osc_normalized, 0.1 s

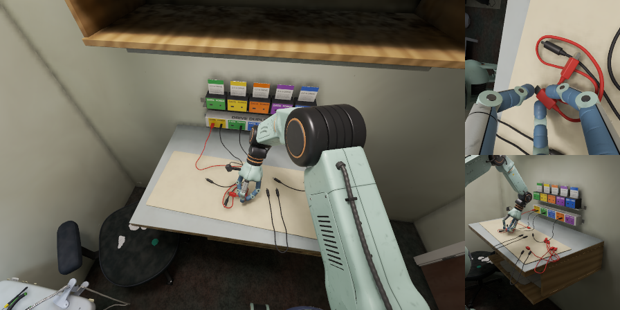R 415 225 863, -51 15 -85, 81 -24 -53, 17, tips 0 -21 147, 14 5 146, -13 4 146. Base. Head 8 50. Camera 47 220 1554, 64 9 -77, 14 -99 0

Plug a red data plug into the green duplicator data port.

[-0.046, 0.030, -0.022, 0.000, 0.000, 0.000, 0.97, 0.000, 0.000, 0.000, 0.000, 0.000, 0.000, 0.000, 0.000, 0.000, 0.000, 0.000, 0.000, 0.000, 0.000]
